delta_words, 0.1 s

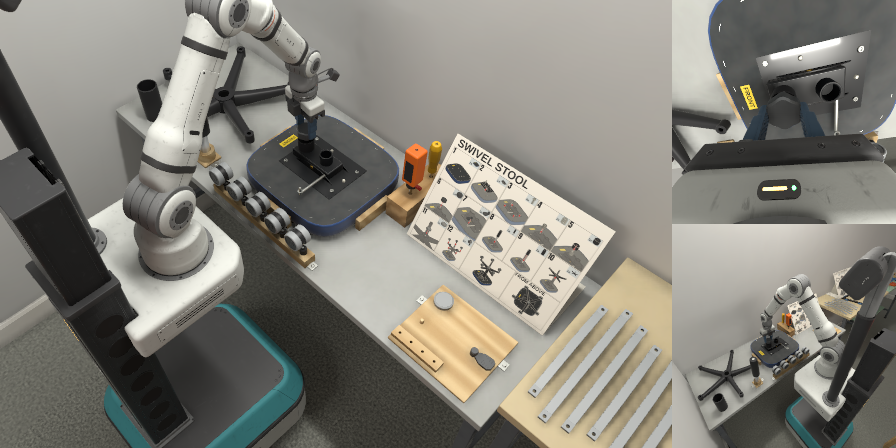R -78 1130 1211, 0 100 0, 61 0 -79, 43. Base. Camera 1965, 0 79 62, 100 0 0

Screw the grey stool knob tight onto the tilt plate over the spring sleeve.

R left 2 near 1 tipnear 1 cw 33 close 10 B500500500
